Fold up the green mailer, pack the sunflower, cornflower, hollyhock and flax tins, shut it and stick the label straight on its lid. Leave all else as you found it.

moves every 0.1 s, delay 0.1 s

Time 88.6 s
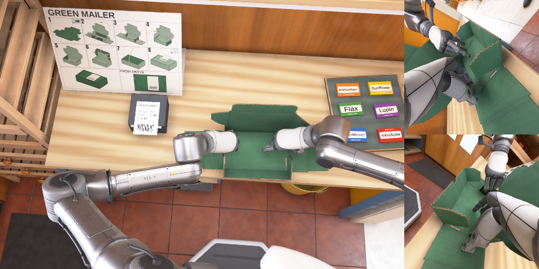C571 R562807338501600503401501514062t510498634i516605635m507547580r489544572e654738283 L515806348503588547400502502000t518459621i520446623m507452568r489453560e412743291

R502498497501500500500t501505500i500495500 Lt500481492
R504496494503499500500i500495500 Lt500481492
R504496492503499500500t501505500i500495500 Lt500481492
R504496493503499500500t501505500i500495500 Lt500481492
R504495493503499500500t501505500i500495499 Lt500481492
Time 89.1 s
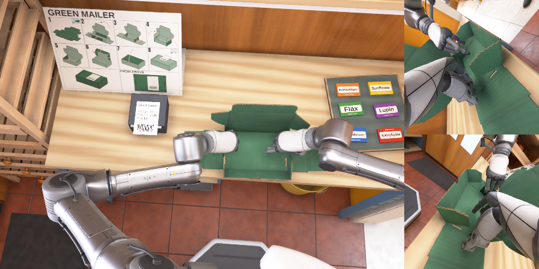C571 R563805336501600506401500513054t511503634i516599635m507547580r489544572e657738281 L515806348503588547400502502000t518459621i520446623m507452568r489453560e412743291

R504495493503499500500t501505498i500495497 Lt500481492
R504496492503499500500t501505497i500494495 Lt500481492
R504496492503499500500t501505495i500495495 Lt500481492
R504496493503499500500t501505495i500495495 Lt500481491
R505496493503499500500t501504495i500495495 Lt500481491
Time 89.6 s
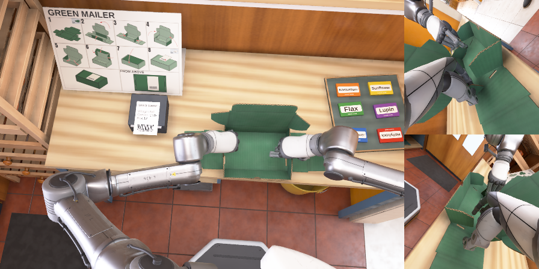C571 R565803332501599512401500511041t512511631i516589631m507547580r489544572e660738277 L515806348503588547400502502000t518459621i520446623m507452568r489453560e412743291

R505496493503498500500t501504495i500495495 Lt499481492
R504496493503498500500t501504496i500496496 Lt500481492
R503497494t501503497i500496498 Lt500481492
Rt501502498i501496499 Lt500481492
Rt501502499i501496500 Lt499481492
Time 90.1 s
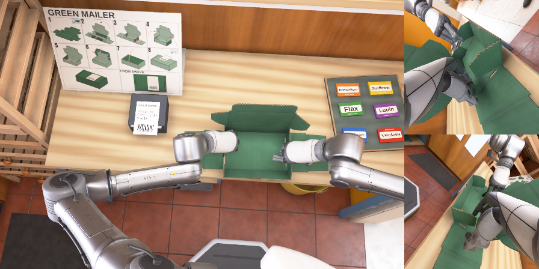C571 R567801329501598517400499508031t514518624i516582624m507547580r489544572e663737273 L515806348503588547400502502000t518460621i520446623m507452568r489453560e412743291

Rt501503499i501495500 Lt499481492
Ri500495500 Lt499481492
R500499499t500504500i500495500 Lt499481492
Ri500495500 Lt499481492
Rt501504500i501495500 Lt499481492
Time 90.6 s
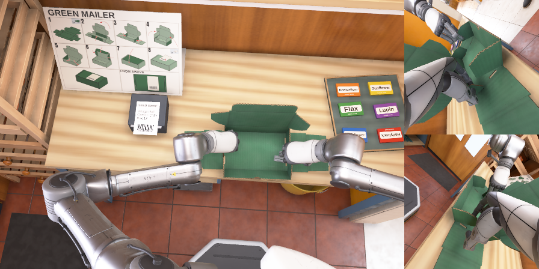C571 R567801329501599517400499508023t515521622i517575624m507547580r489544572e664737273 L515806348503588547400502502000t518460621i520446623m507452568r489453560e412743291

Rt501504500i501495500 Lt499481492
Rt501505500i501495500 Lt499481492
Rt501505500i500495500 Lt499481492
Rt501505500i500495500 Lt499481492
Rt501505500i500495500 Lt499481492
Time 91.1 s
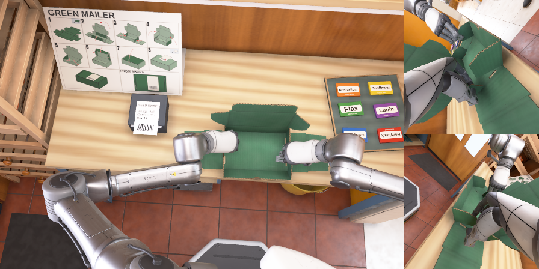C571 R567801329501599517400499508013t516528622i518567624m507547580r489544572e664737273 L515806348503588547400502502000t518460621i520446623m507452568r489453560e412743291

Rt501505500i501495500 Lt499481492
Rt501505500i501495500 Lt499481492
Rt501505500i501495500 Lt499481492
Rt501505500i501495500 Lt499481492
Rt501505500i500495499 Lt499481492
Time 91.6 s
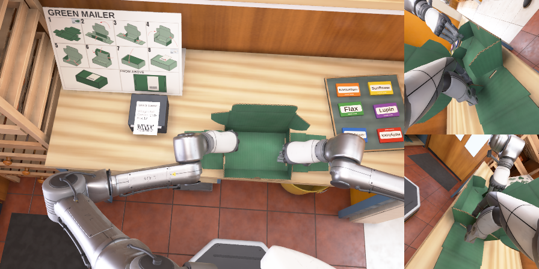C571 R567801329501599517400499508002t517535622i519560624m507547580r489544572e664737273 L515806348503588547400502502000t518460621i520446623m507452568r489453560e412743291

Rt501504500 Lt499481492
Rt501504500i500498500 Lt499481492
Rt500503499i500497499r500500499 Lt499481492
Rt501510496i502489494m500500497r500500497 Lt499481492
Rt502517492i504482488 Lt499481492
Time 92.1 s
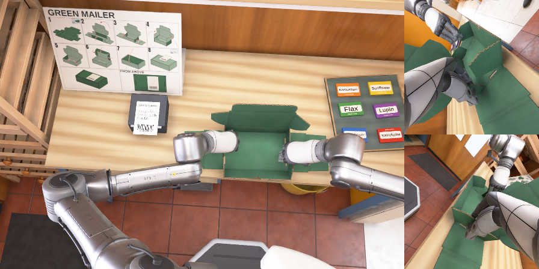C571 R567801329501599517400499508000t518540622i519557624m507547580r489544572e664737273 L515806348503588547400502502000t518460621i520446623m507452568r489453560e412743291

Rt502519491i505481487m500500496r500500497 Lt499481492
Rt502520491i504481487m500500497r500500497 Lt499481492
Rt502520491m500500497r500500497 Lt499481492
Rt502520491m500500497r500500497 Lt499481492i504519488
R500499498t502519491m500500497r500501497 Lt499481492
